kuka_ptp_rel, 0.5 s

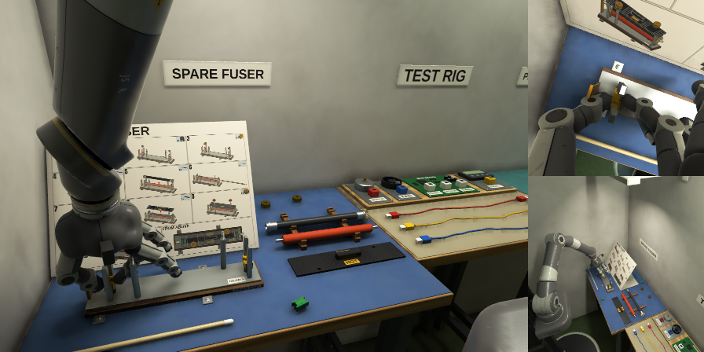R joints -68 52 -24 92 14 29 101, 507 498 56, 28 12 -95, 32 -95 -2, 13, tips 0 -19 176, 30 109 168, 0 17 178, -30 108 168. Torso joints 792. Camera 30 351 440, 89 -23 -39, -24 -97 3

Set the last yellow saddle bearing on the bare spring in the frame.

PTP_REL {A1 -1.36, A2 -5.50, A3 -2.22, A4 1.42, A5 -2.75, A6 4.74, A7 -1.64}
GRIP(21.9)
SET_thumb({thumb_x 0.0, thumb_y -3.0, thumb_z 0.0})
SET_index({index_x 0.0, index_y 1.6, index_z -1.0})
SET_middle({middle_x 0.0, middle_y 2.6, middle_z 0.0})
